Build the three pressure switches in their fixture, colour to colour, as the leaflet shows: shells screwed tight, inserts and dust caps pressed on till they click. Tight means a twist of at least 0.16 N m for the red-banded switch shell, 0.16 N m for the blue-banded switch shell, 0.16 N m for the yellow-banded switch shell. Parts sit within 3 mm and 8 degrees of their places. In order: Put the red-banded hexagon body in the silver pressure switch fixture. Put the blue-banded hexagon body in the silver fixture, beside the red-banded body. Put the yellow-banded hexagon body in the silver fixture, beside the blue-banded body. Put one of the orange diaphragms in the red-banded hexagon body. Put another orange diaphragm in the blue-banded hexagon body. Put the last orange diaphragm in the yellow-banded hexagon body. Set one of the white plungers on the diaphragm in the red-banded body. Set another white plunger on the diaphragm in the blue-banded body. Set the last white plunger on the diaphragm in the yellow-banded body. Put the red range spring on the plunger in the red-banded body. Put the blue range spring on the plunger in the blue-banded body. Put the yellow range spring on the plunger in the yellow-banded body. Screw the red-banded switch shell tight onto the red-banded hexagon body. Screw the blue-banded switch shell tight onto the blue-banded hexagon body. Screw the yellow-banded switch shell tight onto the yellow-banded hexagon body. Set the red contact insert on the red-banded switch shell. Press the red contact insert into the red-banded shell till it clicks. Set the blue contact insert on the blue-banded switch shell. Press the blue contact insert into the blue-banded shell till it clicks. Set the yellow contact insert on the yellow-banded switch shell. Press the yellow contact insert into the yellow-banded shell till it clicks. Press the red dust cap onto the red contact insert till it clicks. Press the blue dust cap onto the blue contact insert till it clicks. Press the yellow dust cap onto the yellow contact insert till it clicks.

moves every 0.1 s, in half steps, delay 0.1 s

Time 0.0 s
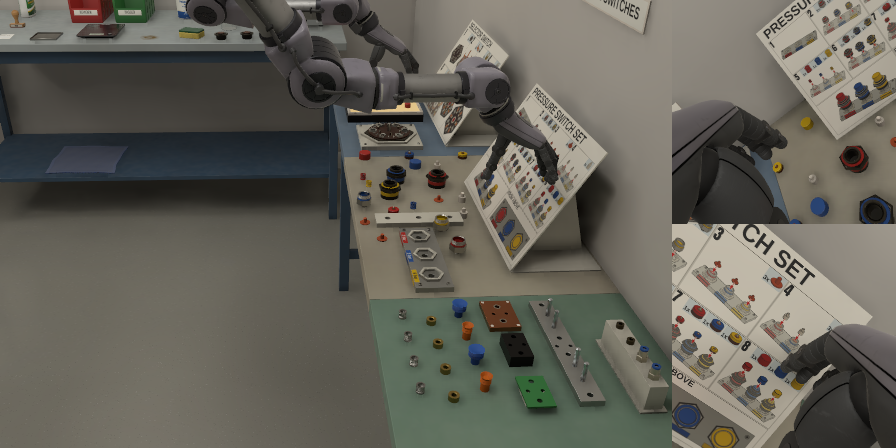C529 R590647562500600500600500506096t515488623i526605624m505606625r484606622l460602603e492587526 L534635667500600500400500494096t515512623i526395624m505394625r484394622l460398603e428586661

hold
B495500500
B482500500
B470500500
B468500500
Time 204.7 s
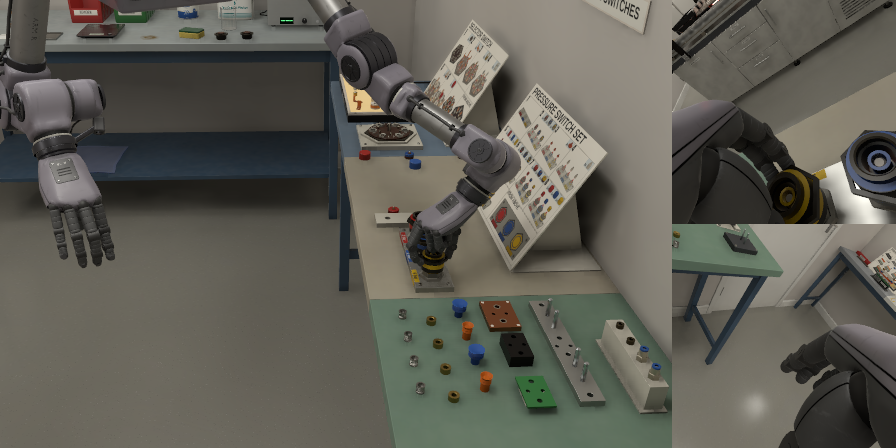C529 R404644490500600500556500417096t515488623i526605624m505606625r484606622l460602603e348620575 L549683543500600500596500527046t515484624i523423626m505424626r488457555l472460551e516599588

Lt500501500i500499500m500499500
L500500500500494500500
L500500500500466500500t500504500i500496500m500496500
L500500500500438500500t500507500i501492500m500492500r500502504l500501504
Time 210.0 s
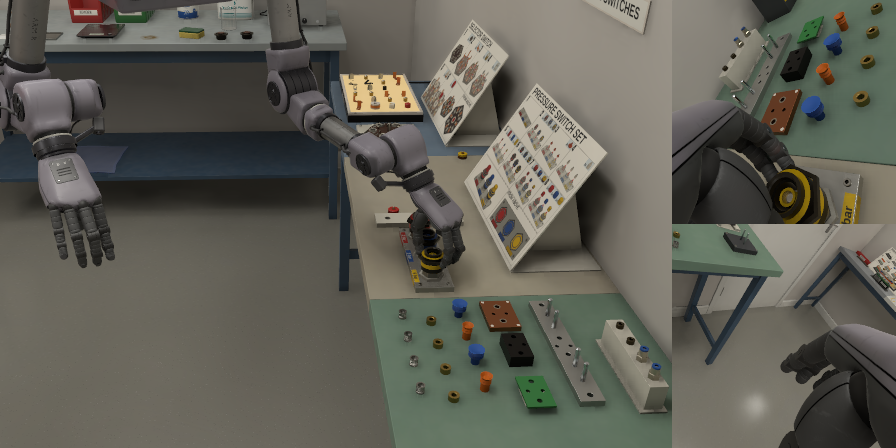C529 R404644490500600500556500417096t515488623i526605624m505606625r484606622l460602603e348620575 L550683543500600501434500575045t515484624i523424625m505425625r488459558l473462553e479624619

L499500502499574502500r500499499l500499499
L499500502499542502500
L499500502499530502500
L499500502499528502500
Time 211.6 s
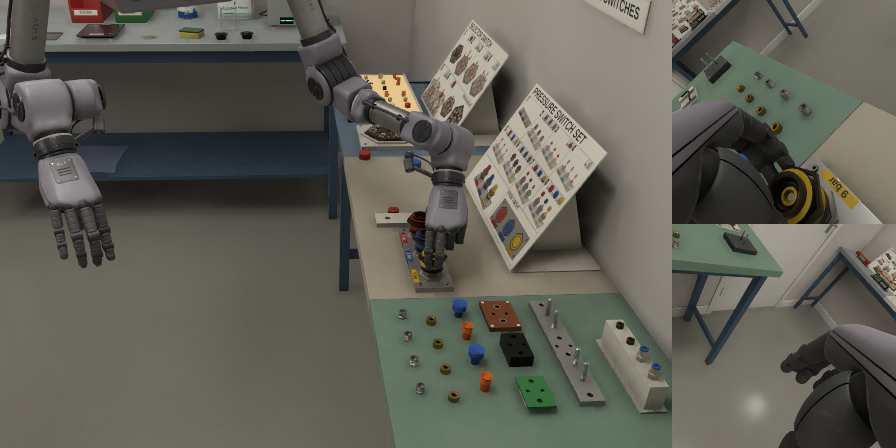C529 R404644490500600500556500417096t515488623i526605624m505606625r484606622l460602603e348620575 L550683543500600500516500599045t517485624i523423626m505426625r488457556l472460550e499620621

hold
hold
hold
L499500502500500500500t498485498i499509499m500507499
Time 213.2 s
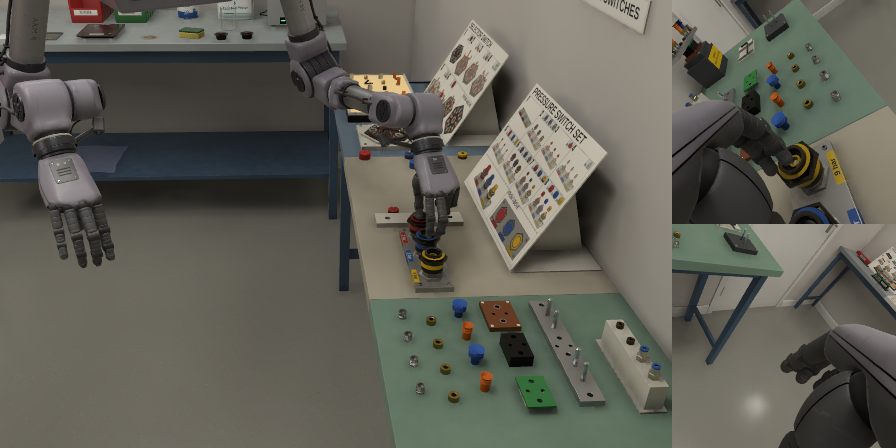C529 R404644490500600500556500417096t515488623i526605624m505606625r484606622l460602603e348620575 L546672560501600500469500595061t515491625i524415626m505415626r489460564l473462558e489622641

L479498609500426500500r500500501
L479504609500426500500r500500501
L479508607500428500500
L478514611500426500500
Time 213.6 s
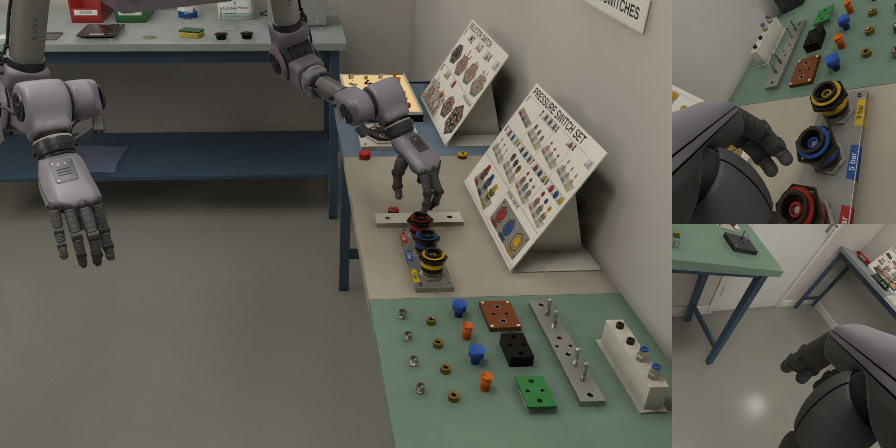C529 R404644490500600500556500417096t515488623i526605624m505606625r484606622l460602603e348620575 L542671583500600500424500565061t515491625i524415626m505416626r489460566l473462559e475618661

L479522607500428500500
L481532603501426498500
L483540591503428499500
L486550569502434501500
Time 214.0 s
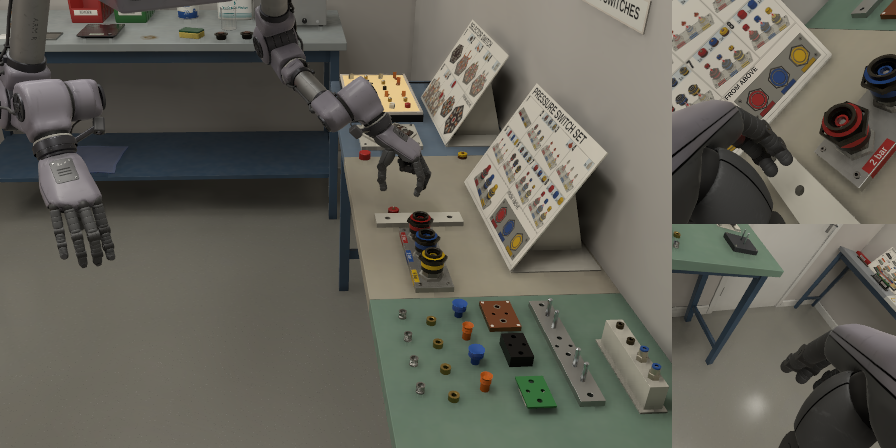C529 R404644490500600500556500417096t515488623i526605624m505606625r484606622l460602603e348620575 L537676605500600499401500516061t515491625i524415626m505416626r489460566l473462559e464612672

L491550543500444500500
L496532518501468498500
hold
L499502502502498501500
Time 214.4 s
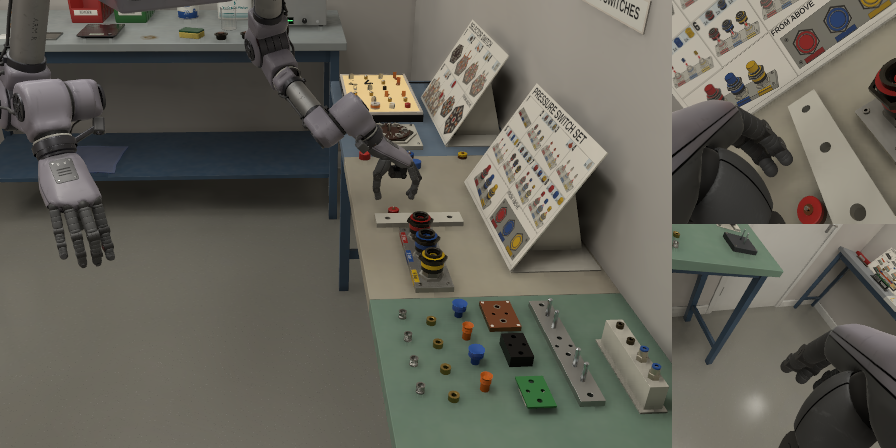C529 R404644490500600500556500417096t515488623i526605624m505606625r484606622l460602603e348620575 L536684613500600499401500484061t515491625i524415626m505416626r489460566l473462559e460614670

hold
hold
L500516500t500499500i500501500m500502500
L502530501t500496500i500505500m500505500
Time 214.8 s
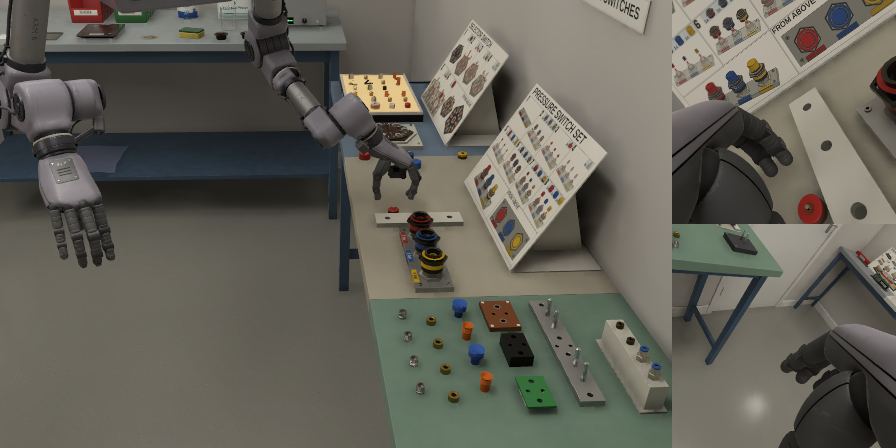C529 R404644490500600500556500417096t515488623i526605624m505606625r484606622l460602603e348620575 L536685613500600500401500484060t515491625i524415626m505416626r489460566l473462559e459614669

L500534500m500505500
L500532500t500496500i500505500m500505500
L500528500t500496500i500505500m500506500
L500520500t500496500i500505500m500506500
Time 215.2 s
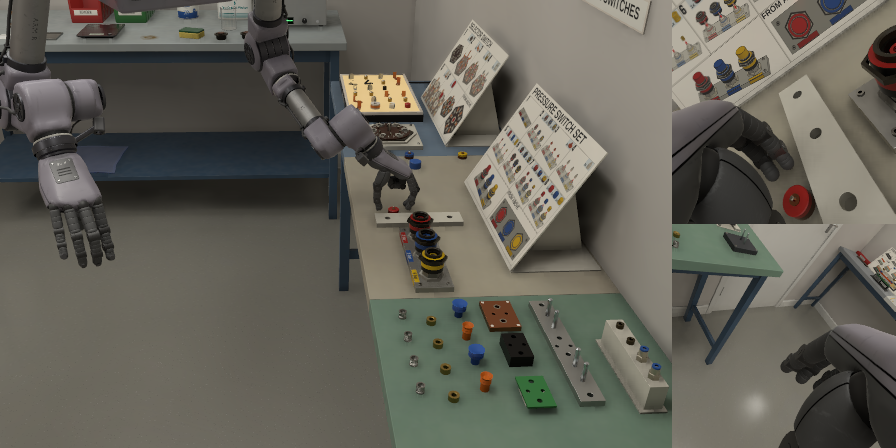C529 R404644490500600500556500417096t515488623i526605624m505606625r484606622l460602603e348620575 L536692613500600500401500484051t515487625i523421626m505422626r489460566l473462559e460615667

L500510500t500496500i499505500m500506500
Lt500496500i499506500m500506500
Lt500496500i499506500m500506500
L500500500t500495500i499506500m500506500
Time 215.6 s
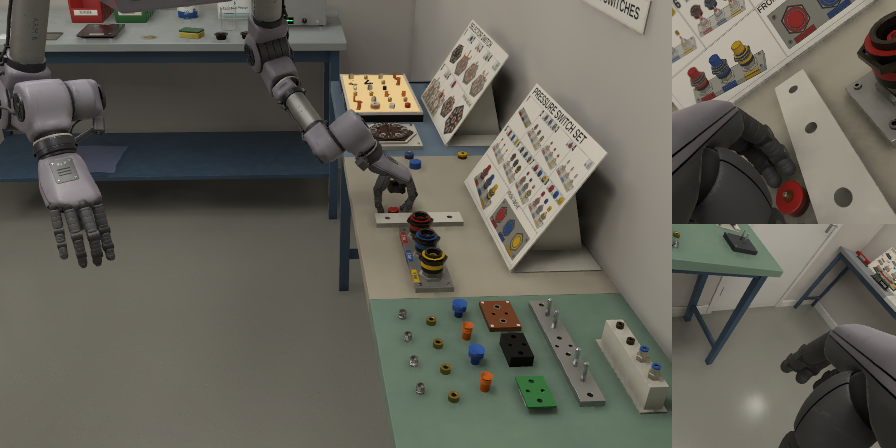C529 R404644490500600500556500417096t515488623i526605624m505606625r484606622l460602603e348620575 L536694613500600500401500484039t515482625i523428626m505429626r489460566l473462559e460616666

Lt500495500i499506500m500506500
Lt500495500i499506500m500506500
Lt500495500i499506500m500506500
Lt500495500i499506500m500506500
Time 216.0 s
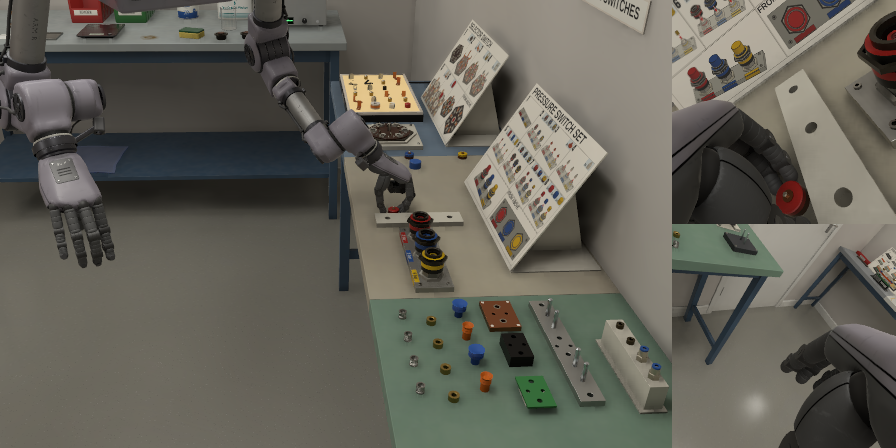C529 R404644490500600500556500417096t515488623i526605624m505606625r484606622l460602603e348620575 L536694613500600500401500484026t515477625i522435626m505437626r489460566l473462559e460616666

L500498500t500494500i499506500m500506500
L501490498500504500500t500498499i500502499m500502499
L502468494500512500500t500491498i500504498m500503498r500500499
L505448485500522500500t501484495i499507497m500506496r500500497l500500497
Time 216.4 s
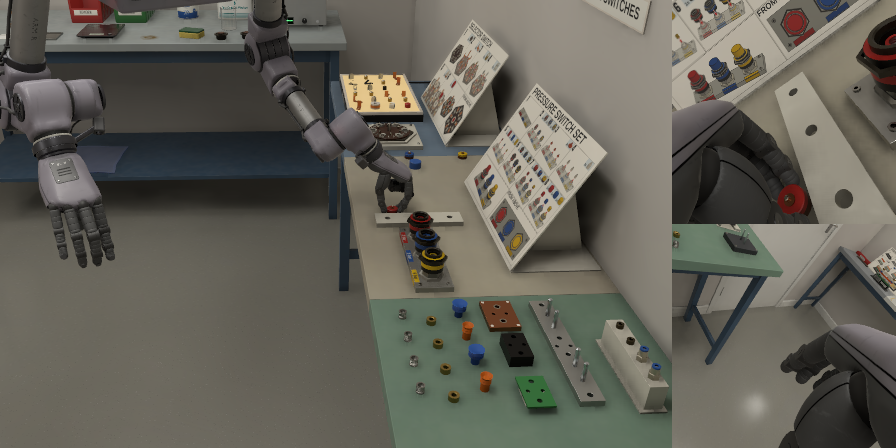C529 R404644490500600500556500417096t515488623i526605624m505606625r484606622l460602603e348620575 L536693613500600500401500485021t515475625i522439626m505441626r489460566l473462559e460616666

L513434464500528500500t502480494i499509497m500508496
L521430440500532500500t502482495r500500497
L529440417500532500500t502482495i499510497m500509496r500500497l500500498
L533454408500532500500l500500498
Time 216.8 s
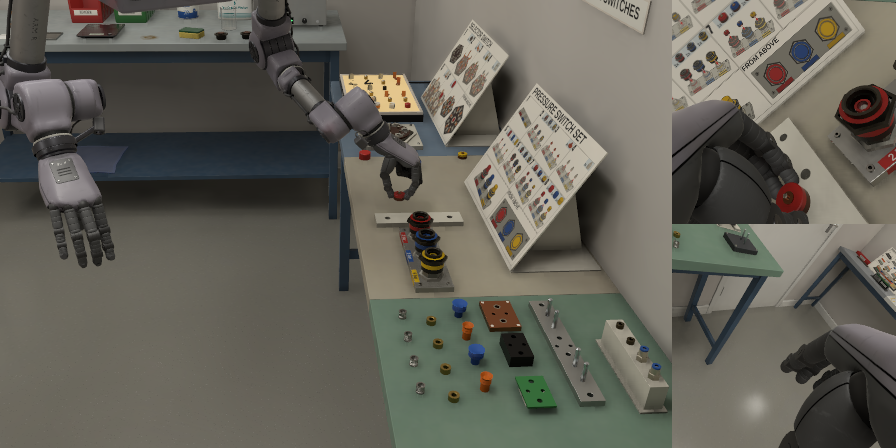C529 R404644490500600500556500417096t515488623i526605624m505606625r484606622l460602603e348620575 L539678604500600500400500507018t515473624i522439625m505441625r489460563l473462556e462615669

L533472406500530500500r500500497l500500498
L530490415500528500500
L523506436500526500500r500499497l500499498
L515514459500520500500
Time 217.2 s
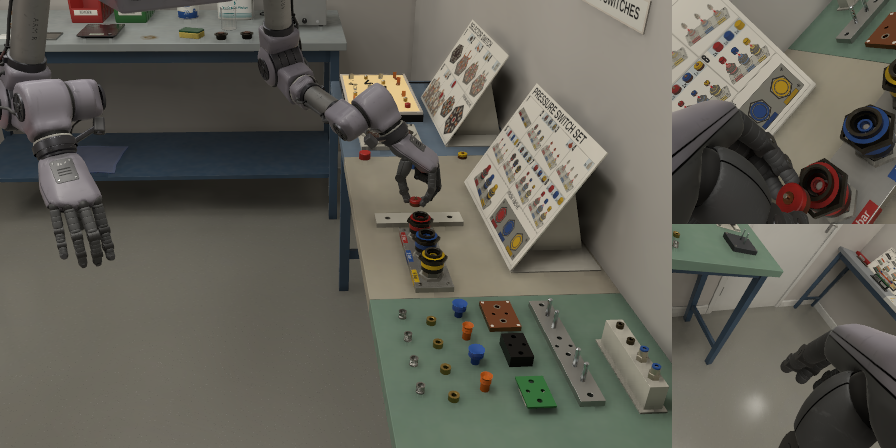C529 R404644490500600500556500417096t515488623i526605624m505606625r484606622l460602603e349620575 L546674584500600500404500529018t515473624i522439625m505441625r489460559l473462554e469621655

L506510483
L501504496498502499500r500499498l500499498
hold
hold
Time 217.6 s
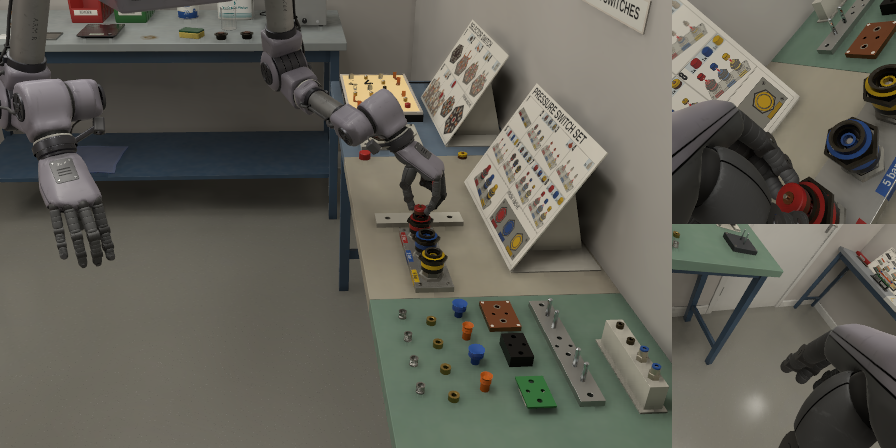C529 R404644490500600500556500417096t515488623i526605624m505606625r484606622l460602603e348620575 L547676581500600500406500535018t515473624i522439625m505441625r488458557l472461552e471622651

hold
L502502501
L504506501
L502510501
L500510500
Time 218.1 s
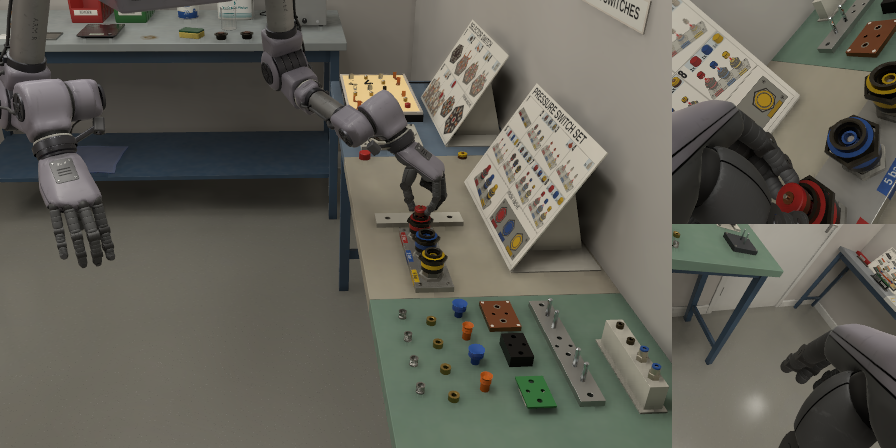C529 R404644490500600500556500417096t515488623i526605624m505606625r484606622l460602603e348620575 L548676581500600500406500535018t515473624i522439625m505441625r488458556l472461551e471622651

hold
L499504502
hold
hold
L500500500500500500500
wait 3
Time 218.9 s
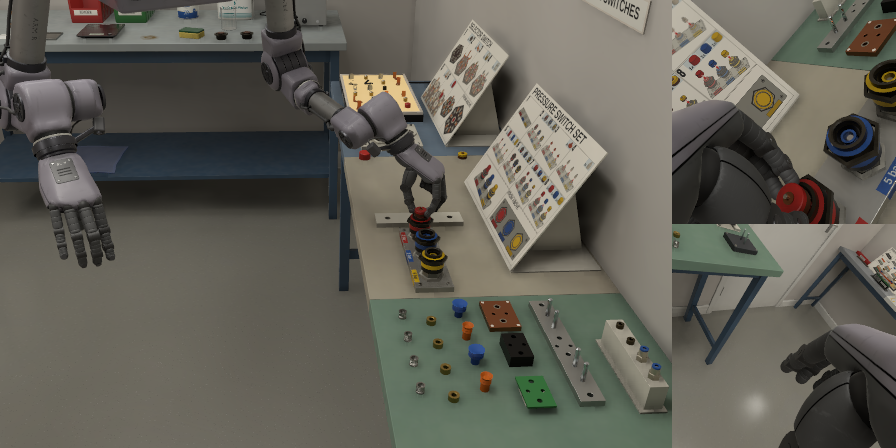C529 R404644490500600500556500417096t515488623i526605624m505606625r484606622l460602603e348620575 L548677581500600499406501535018t515473624i522439625m505441625r488458556l472461551e471622651

L500502500t501489497i500506498m500505498r500499500
L500504500502498501500t500498500i500501500m500501500r500499500
L499504502502500501500t500501500i500499500m500499500r500501500
L497504501500504500500r500501500
Lt500500499i500498500m500498500
L499502502499498502500i500497500m500498500
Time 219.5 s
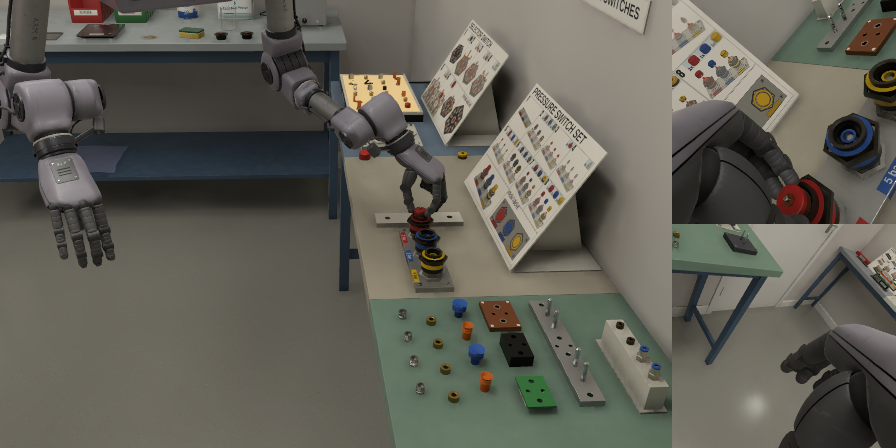C529 R404644490500600500556500417096t515488623i526605624m505606625r484606622l460602603e348620575 L548677581501600500407501536021t515476625i522439625m505440625r488458556l472461551e471622651

L500498500t500503499i501494500m500495500
L500492500t500504500i501494500m500494500
L496484499t500503500
L494482498t500499500i500497500m500496500r500501505l500501504
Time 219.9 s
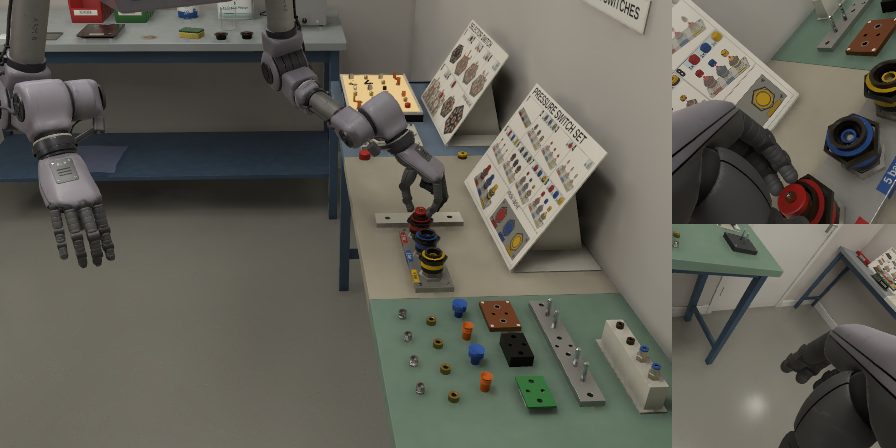C529 R404644490500600500556500417096t515488623i526605624m505606625r484606622l460602603e348620575 L548677581500600499406500535028t515478624i522434625m505436625r488458556l472461551e471622652

Lt500497500i500499500r500502506l501502505
Lt500496500r500501508l501502506
L500500500l500501505
Lr500500504
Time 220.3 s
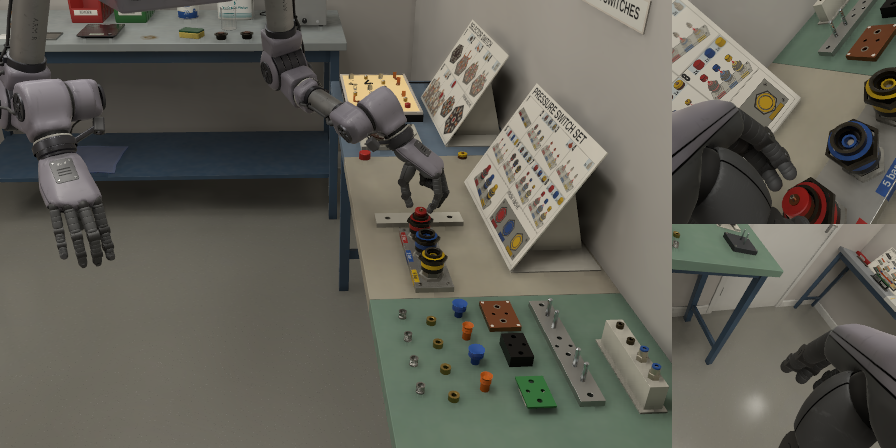C529 R404644490500600500556500417096t515488623i526605624m505606625r484606622l460602603e348620575 L547674581500600500406500535030t515476624i522432625m505432625r489460562l473463556e471622652

Lm500501500
Lt500497500i500504500m500504500
hold
Lm500504500
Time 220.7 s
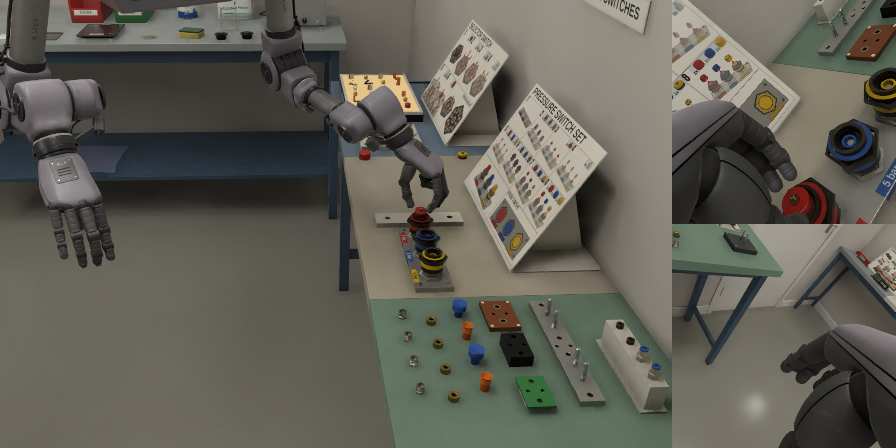C529 R404644490500600500556500417096t515488623i526605624m505606625r484606622l460602603e348620575 L547674581500600500406500535025t515474624i522433625m505434625r489460566l473463559e471622652

Lt500497500i500504500m500504500
Lm500504500
Li500504500m500504500
Lt500497500i500504500m500504500
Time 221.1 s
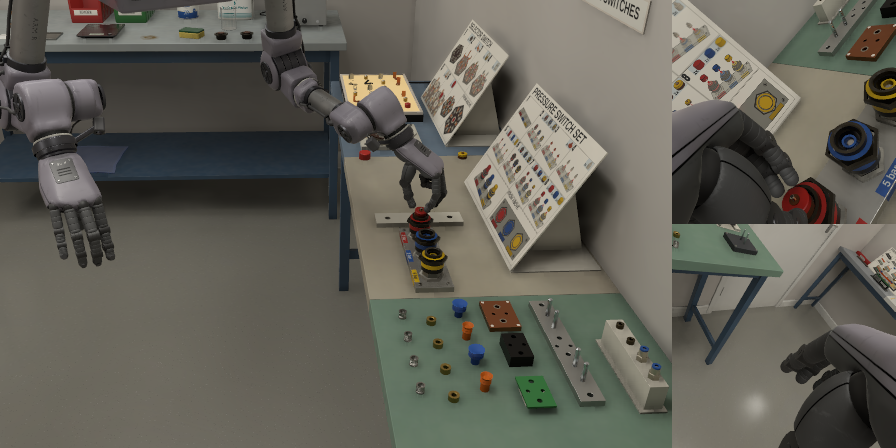C529 R404644490500600500556500417096t515488623i526605624m505606625r484606622l460602603e348620575 L547674581500600500406500535017t515471624i522438625m505439625r489460566l473463559e471622652

Li500504500m500504500
Lt500497500i500504500m500505500
Lt500497500i500504500m500505500
Li500504500m500505500
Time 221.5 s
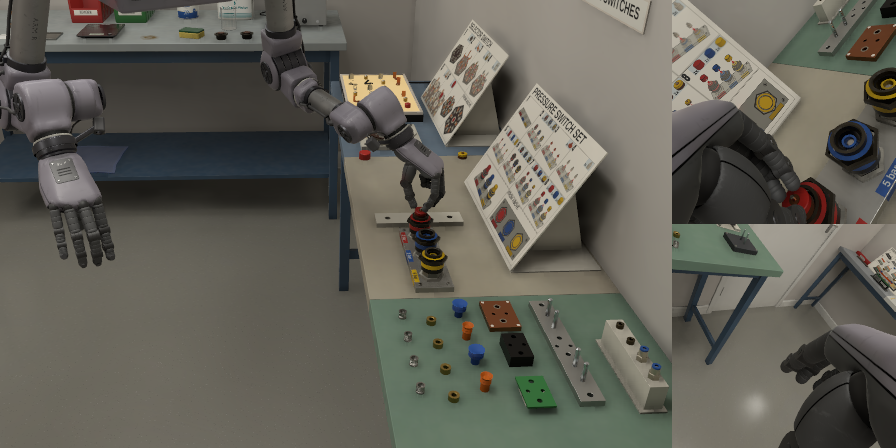C529 R404644490500600500556500417096t515488623i526605624m505606625r484606622l460602603e348620575 L547674581500600500406500535011t515468624i521442625m505443625r489460566l473463559e471622652

Lt500497501i500504500m500505500
Lt500497501i500505500
Lt500496500
L500504500t500494500
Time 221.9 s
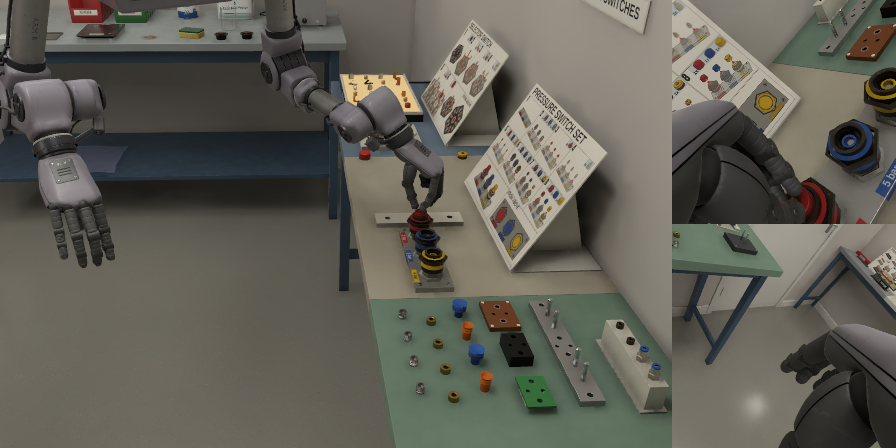C529 R404644490500600500556500417096t515488623i526605624m505606625r484606622l460602603e348620575 L547674581500600500406500535001t515464625i521447625m505449625r489460566l473463559e471622652

L500510500t500494500
L500512500t500495500
L498516499t500497499i500502500m500501500
L497516501502500501500t501492497i500504499m500503499r500500498l500500499
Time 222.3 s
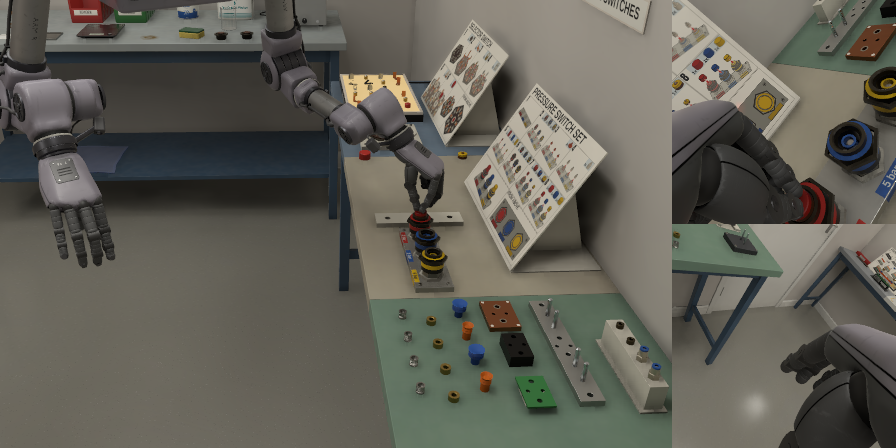C529 R404644490500600500556500417096t515488623i526605624m505606625r484606622l460602603e348620575 L547675581500600499406500535000t515461625i521449625m505451624r489460566l473463559e471622651

Lr500500497l500500498
Lt501491497i500504499m500504499l500500497
L499514502t502491497r500500497
Lt502490497i500504499r500500497l500500498
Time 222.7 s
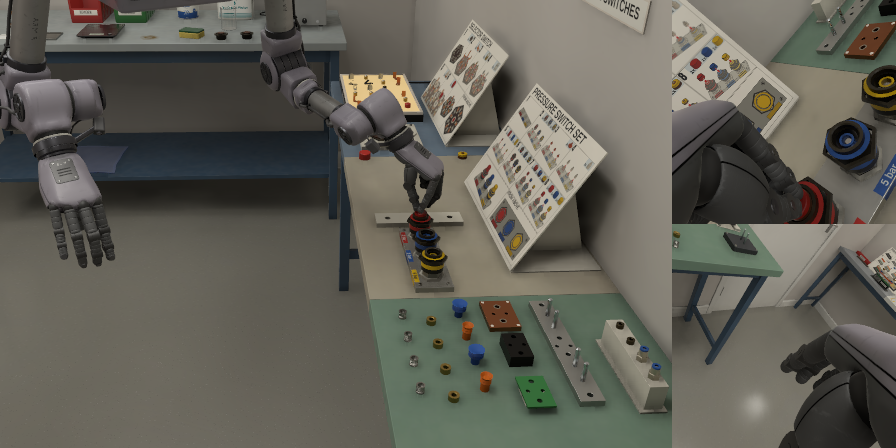C529 R404645490500600500556500417096t515488623i526605624m505606625r484606622l460602603e348620575 L547675581500600500406500535000t514460624i521451625m505454624r489460563l473463557e471622651

Lt502489496i500504498m500502499l500500498
Lt502488496i500505498r500500497l500500498
Lt502489497i500503499l500500498
L501510504t502492498i500499500m500501500r500499498l500499499
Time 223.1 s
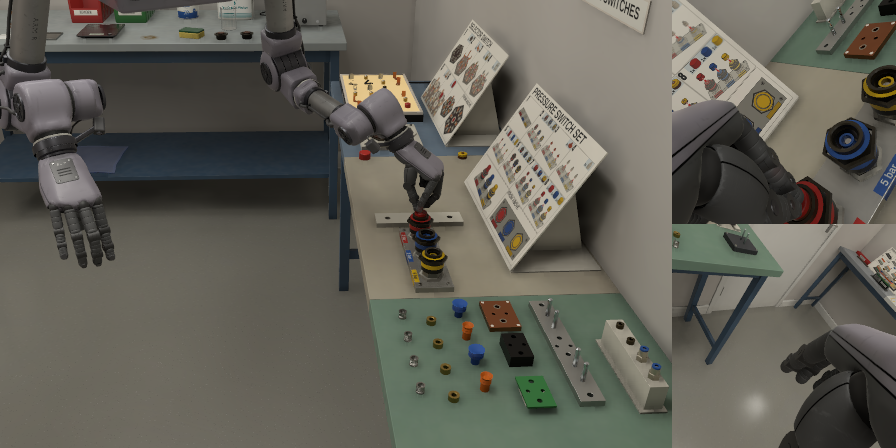C529 R404645490500600500556500417096t515488623i526605624m505606625r484606622l460602603e348620575 L547675581499600500406500535000t514460624i520455624m505455624r489460560l473463554e471622651

L501494509501494498500t502499499i501493502m500492502r500500501l500500501
L502476518501490498500t501513500i502481503m500481502r500500505l500500504
L505464529500488500500t501522500i502473502m500472501r500501506l500501505
L511464542500486500500t500521500i502475499m500479500r500500506l500500504
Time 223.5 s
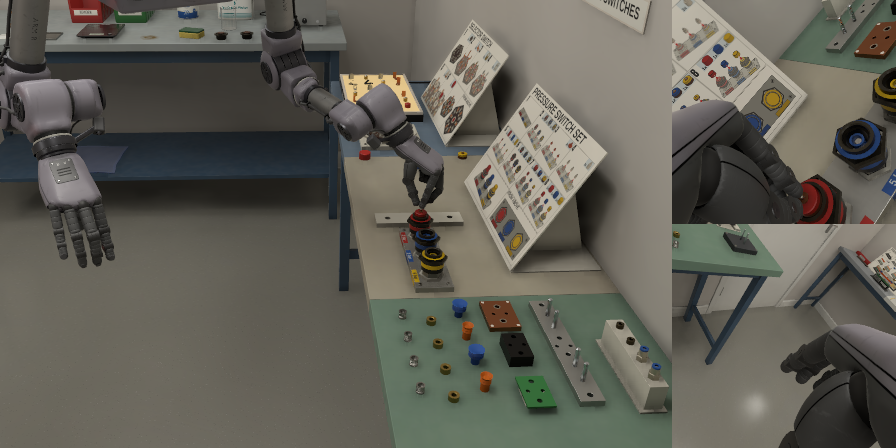C529 R404644490500600500556500417096t515488623i526605624m505606625r484606622l460602603e348620575 L547672583500600500405500530007t515465624i521444627m505443625r489460562l473463556e471622652

L513472553501484498500m500485500
L514478562501482498500
L513488564500484500500t500502500
L514496562500484500500m500499500
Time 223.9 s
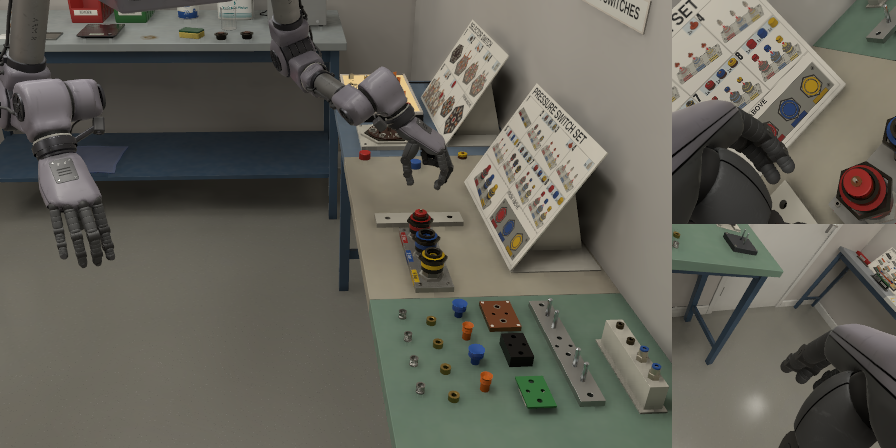C529 R404644490500600500556500417096t515488623i526605624m505606625r484606622l460602603e348620575 L550666595500600500402500518044t515482624i523424625m505424625r489460566l473463559e475617664

L512506551500486500500
L509512539500488500500
L505510523500492500500
L502504507
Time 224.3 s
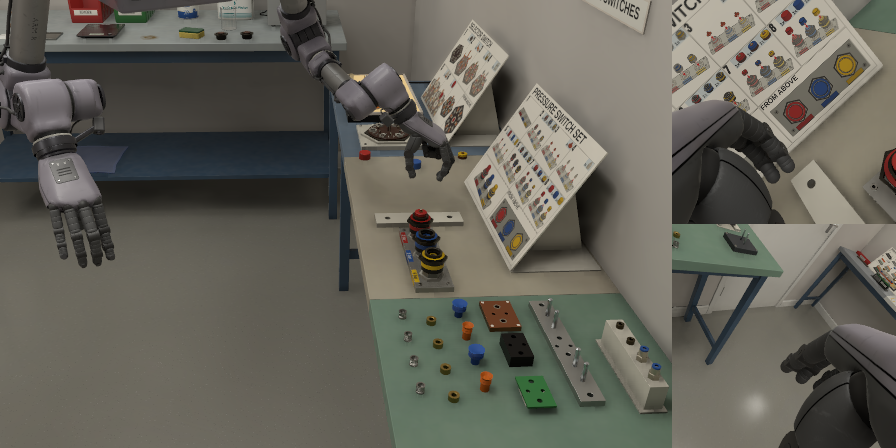C529 R404644490500600500556500417096t515488623i526605624m505606625r484606622l460602603e348620575 L552667606500600500400500509045t515483624i523424625m505423625r489460566l473463559e481610675

hold
L500500500
B499500500
B491503499
B477509499
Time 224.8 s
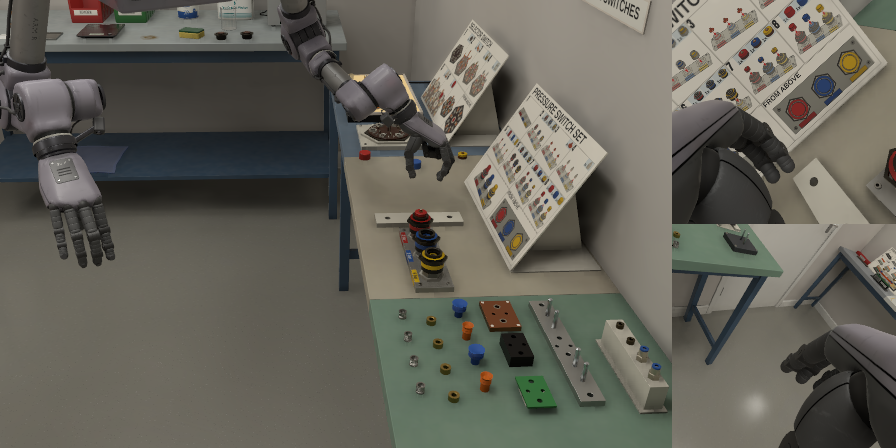C529 R404644490500600500556500417096t515488623i526605624m505606625r484606622l460602603e348620575 L552668606500600500400500508045t515483624i523424625m505423625r489460566l473463559e481610676

B463514498
B454517497
B453517497
B460515497
